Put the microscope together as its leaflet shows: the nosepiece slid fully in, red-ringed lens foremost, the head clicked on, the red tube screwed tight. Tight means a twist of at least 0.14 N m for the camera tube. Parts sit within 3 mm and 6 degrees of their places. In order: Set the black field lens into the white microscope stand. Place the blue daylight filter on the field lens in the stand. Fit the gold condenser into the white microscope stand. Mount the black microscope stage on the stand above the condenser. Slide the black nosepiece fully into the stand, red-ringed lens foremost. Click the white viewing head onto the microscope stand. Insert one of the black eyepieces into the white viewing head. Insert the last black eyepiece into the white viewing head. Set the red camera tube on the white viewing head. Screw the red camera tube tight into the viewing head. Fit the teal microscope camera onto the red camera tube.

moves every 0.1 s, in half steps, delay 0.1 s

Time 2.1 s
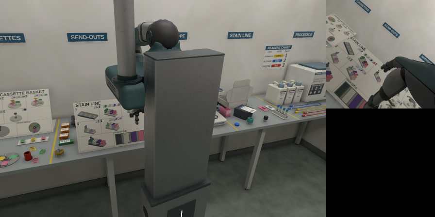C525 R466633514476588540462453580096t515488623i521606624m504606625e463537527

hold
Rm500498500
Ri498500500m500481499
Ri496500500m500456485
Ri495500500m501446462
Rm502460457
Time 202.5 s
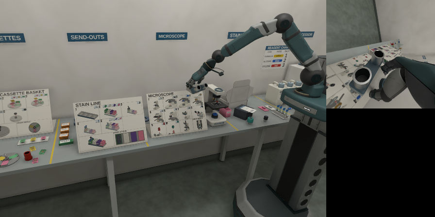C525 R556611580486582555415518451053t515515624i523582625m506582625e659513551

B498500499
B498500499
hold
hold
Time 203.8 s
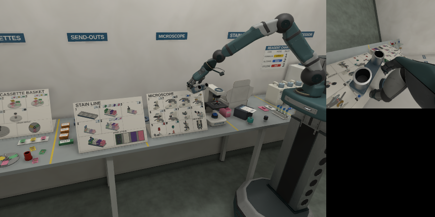C525 R557611581486582555414518451053t514515624i523582625m506583626e660513552

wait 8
B500500498
B500500494
B500500490
B500500488
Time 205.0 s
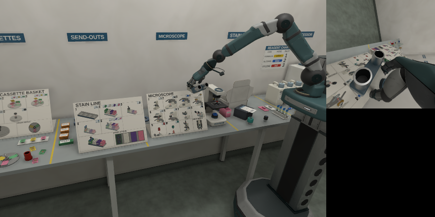C525 R557611583487582555414518453053t514515624i523582625m506583626e660513553

B500500491
hold
hold
hold
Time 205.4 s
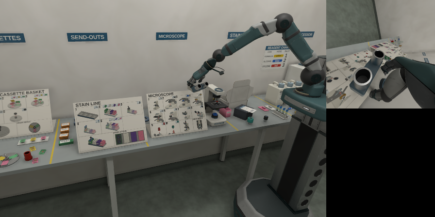C525 R558611586487582555413518454053t514515624i523582625m506583626e660513554

hold
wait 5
Rt504547482m500474492
hold
hold
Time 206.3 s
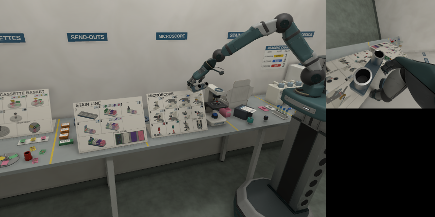C525 R558611586487582555413518454053t515515624i524582625m507583625e660513554

hold
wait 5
Rt505547482
hold
B506500497
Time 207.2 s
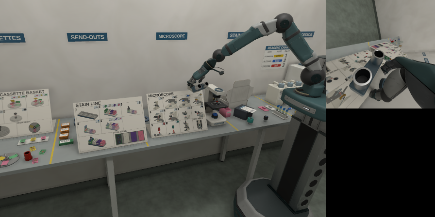C525 R558611586487582555413518454053t515515624i524582625m507583625e660513554

B518500489
B533499479
R493502499 B546499471
R496500502 B555498468
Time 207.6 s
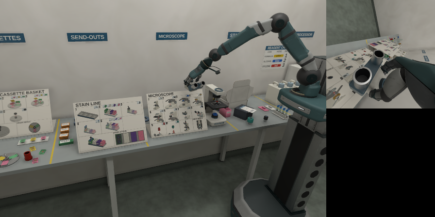C525 R549611592490582556411518459053t516515624i524582625m507583625e648513555

B559498465
B559498464
B555498468
B547499472
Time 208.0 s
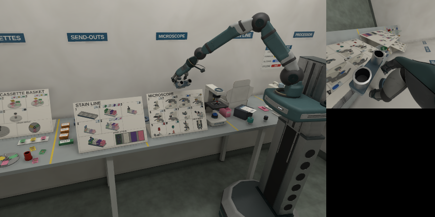C525 R530611606496582557407518468053t516515624i524582625m507583625e626513558

B535499480
B520500488
R505492496 B506500496
B493500499
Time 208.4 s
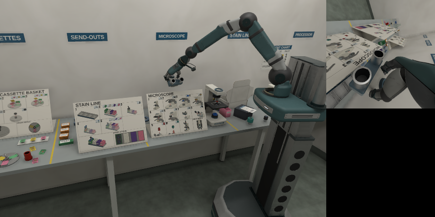C525 R523612611499582557406518472053t516515624i524582625m507583625e616514560

B482500499
B472500497
B464500496
B456500495
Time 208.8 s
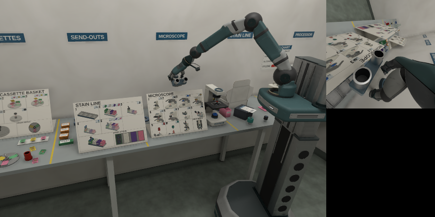C525 R534611613499582557405518473053t516515624i524582625m507583625e627514561

B448500495
B442500494
B437500493
B434500493
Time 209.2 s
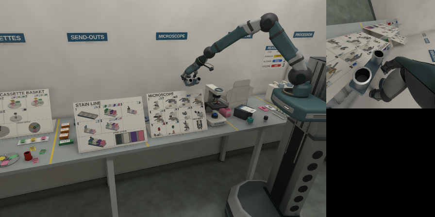C525 R563611617500582557405518474053t516515624i524582625m507583625e652514563

B431500492
B430500492
B432501492
B434500493
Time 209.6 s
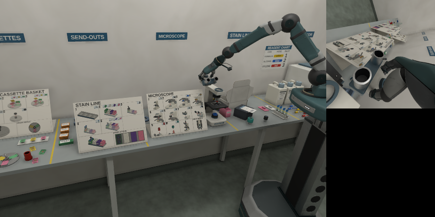C525 R595611622501582557404518477053t516515624i524582625m507583625e682514565

B439500495
B444500495
B450500494
B457500495
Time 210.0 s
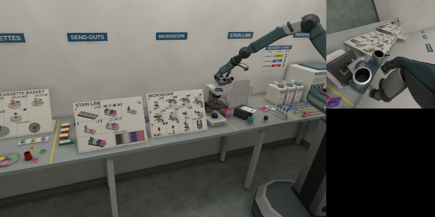C525 R617611623502582557404518478053t516515624i524582625m507583625e707513566

B466500496
B476500497
B486500499
hold
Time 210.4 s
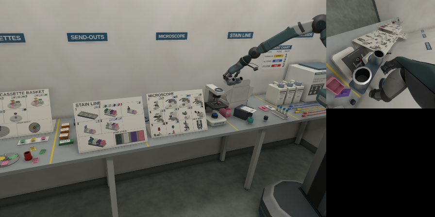C525 R629611625502582557404518479053t516515624i524582625m507583625e719513566

R499498498
hold
Rt505547482m498474492
hold
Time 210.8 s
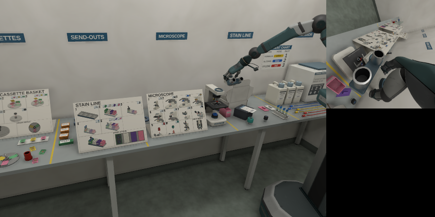C525 R629611625503582557404518479053t516515624i524582625m507582625e719513566

hold
hold
R484498493497500500500
R466498487493502501500
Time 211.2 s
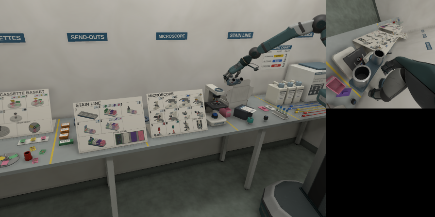C525 R627611624503583556404517479053t518515624i523582625m506582625e718514566

R445500481490504501500
R432502476490504501500
R432502476490504501500t501548482
R440502475491502502500
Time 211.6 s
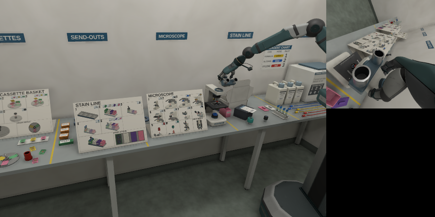C525 R613613619504587549403516480053t518515624i523582625m506582625e710521567

R455500478493502501500
R470498483
R485496489
R496496495498500501500
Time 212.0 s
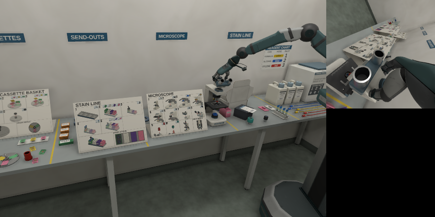C525 R608614617504588547403515480052t517515624i523582625m506582625e706525567

hold
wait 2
Rt501547482
hold
hold
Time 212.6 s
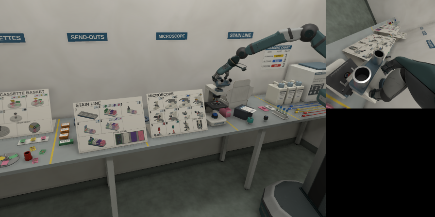C525 R608613617504588547403515480053t516515624i523582625m506582625e706525567

hold
R500496497
R500500497
R500504497
R500508497
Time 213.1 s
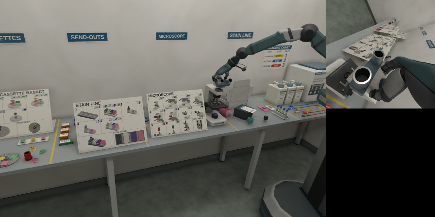C525 R608615617504588547403515480053t515515624i523582625m506582625e706526567

R500508497499498498500
R500506497
R500506497
R500506497
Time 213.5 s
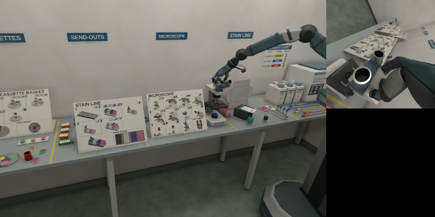C525 R608617617505588547403516480053t515515624i523582625m506582625e705527567

R500508497
R500506497
R502506499500500500500
hold
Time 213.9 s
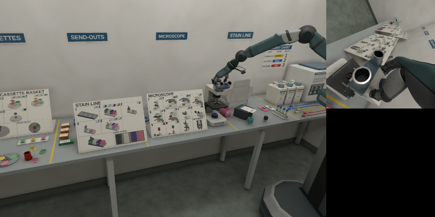C525 R608619617504588547403516480053t515515624i523582625m506582625e704528568

hold
R500498497
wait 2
R502504499500498500500
R502510499502498499500
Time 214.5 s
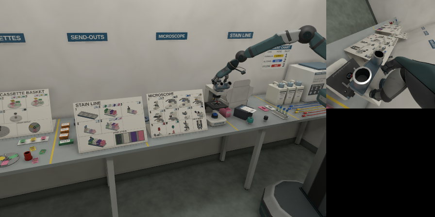C525 R608619617504588547403515480052t515515624i523582625m506582625e704528568

R502516499502498499500
R502520499
R502520499500498497500
hold
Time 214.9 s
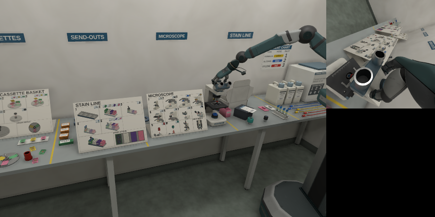C525 R608620617502587549403515479052t514514624i522581625m505582625e704528568

hold
hold
hold
R503524500496502495500
R503528500
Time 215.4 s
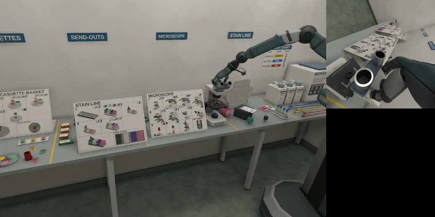C525 R607620617502587549403514479052t513514624i522581625m505582625e704528568

R501532502496502495500t507549482i499475495
R501536502495502494500
hold
hold
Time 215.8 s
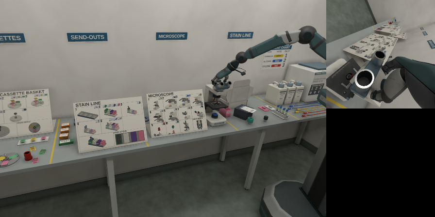C525 R607620616503588547403514480052t511513624i522580625m505581624e703529568

hold
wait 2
R504536502495502494500
R504540502495504494500
R503542503494504492500
